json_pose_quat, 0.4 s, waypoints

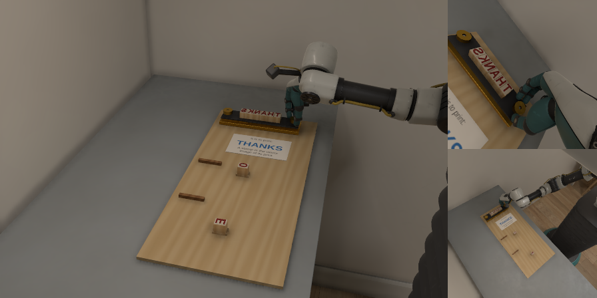R 429 -547 44, -1 0 -100, 36 -93 0, 27, tips 15 26 124, 24 68 125, 6 68 125, -10 40 62, -21 39 55. Base. Camera 335 596 654, 20 -82 -53, -97 -25 1
{"arm": {"position": [0.429, -0.547, 0.044], "rotation": [0.002, -0.983, -0.184, 0.003], "gripper": 0.027, "thumb": [0.015, 0.026, 0.124], "index": [0.024, 0.068, 0.125], "middle": [0.006, 0.068, 0.125], "ring": [-0.010, 0.040, 0.062], "little": [-0.021, 0.039, 0.055]}, "base": [0.000, 0.000, 0.000]}

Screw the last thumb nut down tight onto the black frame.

{"arm": {"position": [0.428, -0.547, 0.045], "rotation": [0.005, -0.857, -0.515, 0.000], "gripper": 0.028, "thumb": [0.015, 0.025, 0.124], "ring": [-0.010, 0.040, 0.064], "little": [-0.021, 0.039, 0.057]}}
